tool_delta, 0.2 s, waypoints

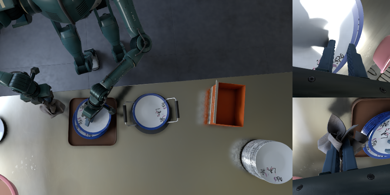R -465 1012 124, 3 98 -17, 98 1 21, 7. L -298 1118 28, -37 71 -59, -38 -70 -60, 22. Base. Camera 2000, -2 99 13, 100 2 0

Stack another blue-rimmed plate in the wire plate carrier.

R500501501500500500499 L498512456505501500502 B500500500
